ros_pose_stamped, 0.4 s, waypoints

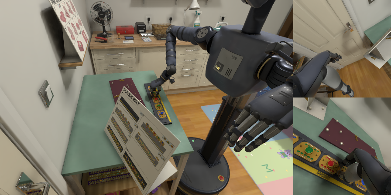R 320 -332 31, 0 0 -100, 98 -21 0, 3, tips 15 34 124, 16 58 126, 7 46 62, -10 43 56, -22 42 51. L 401 345 426, 0 0 -100, -100 0 0, 96, tips 15 12 123, 21 -106 124, 4 -106 125, -13 -107 122, -28 -104 102. Base. Camera 729 474 718, -31 -72 -62, -93 37 3
right_pose: {position: {x: 0.3202, y: -0.3320, z: 0.0311}, orientation: {x: 0.777, y: 0.630, z: -0.002, w: 0.002}}
right_gripper: {position: 0.0027}
right_thumb: {thumb_x: 0.0149, thumb_y: 0.0343, thumb_z: 0.1244}
right_index: {index_x: 0.0157, index_y: 0.0583, index_z: 0.1259}
right_middle: {middle_x: 0.0066, middle_y: 0.0455, middle_z: 0.0623}
right_ring: {ring_x: -0.0099, ring_y: 0.0425, ring_z: 0.0561}
right_little: {little_x: -0.0218, little_y: 0.0418, little_z: 0.0508}
left_pose: {position: {x: 0.4006, y: 0.3451, z: 0.4264}, orientation: {x: 0.707, y: -0.707, z: 0.000, w: 0.000}}
left_gripper: {position: 0.0960}
left_thumb: {thumb_x: 0.0151, thumb_y: 0.0120, thumb_z: 0.1231}
left_index: {index_x: 0.0211, index_y: -0.1057, index_z: 0.1242}
left_middle: {middle_x: 0.0040, middle_y: -0.1062, middle_z: 0.1253}
left_ring: {ring_x: -0.0125, ring_y: -0.1069, ring_z: 0.1215}
left_little: {little_x: -0.0281, little_y: -0.1044, little_z: 0.1022}
base: {forward: 0.0000, left: 0.0000, turn_left: 0.000}

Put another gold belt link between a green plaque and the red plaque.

right_pose: {position: {x: 0.3202, y: -0.3322, z: 0.0308}, orientation: {x: 0.777, y: 0.630, z: -0.002, w: 0.001}}
right_gripper: {position: 0.0087}
right_thumb: {thumb_x: 0.0148, thumb_y: 0.0293, thumb_z: 0.1245}
right_index: {index_x: 0.0154, index_y: 0.0628, index_z: 0.1260}
right_middle: {middle_x: 0.0066, middle_y: 0.0455, middle_z: 0.0622}
right_ring: {ring_x: -0.0099, ring_y: 0.0415, ring_z: 0.0561}
right_little: {little_x: -0.0214, little_y: 0.0418, little_z: 0.0507}
left_pose: {position: {x: 0.4010, y: 0.3448, z: 0.4258}, orientation: {x: 0.707, y: -0.707, z: 0.000, w: 0.000}}
base: {forward: 0.0006, left: 0.0000, turn_left: 0.000}
